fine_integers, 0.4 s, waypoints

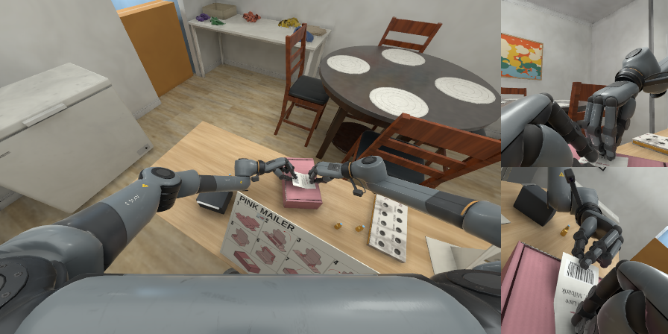R 498 -280 88, 9 17 -98, 46 87 19, 0, tips 16 48 121, 24 53 125, 6 52 124, -13 52 121. L 510 -185 108, -33 -76 -57, -57 64 -52, 0, tips 15 -34 123, 24 -51 125, 6 -45 66, -13 -41 59. Base. Head 0 54. Camera 122 0 721, 58 0 -81, 0 -100 0
49769,-27981,8849,7521,29888,2829,0,1557,4783,12141,2400,5307,12519,560,5238,12431,-1298,5172,12132,51010,-18498,10779,5618,-23070,9965,0,1496,-3437,12319,2377,-5050,12494,560,-4466,6605,-1337,-4135,5890,0,0,0,5,9504

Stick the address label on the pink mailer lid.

49667,-28229,8232,7558,29933,2739,0,2055,6982,10991,2200,3404,11620,560,4395,12016,-1252,5172,12133,51489,-15081,10972,5644,-23057,9961,2228,1821,-1575,12332,2528,-6511,12539,560,-4417,7354,-1325,-4014,6603,-1,0,4,-6,9489
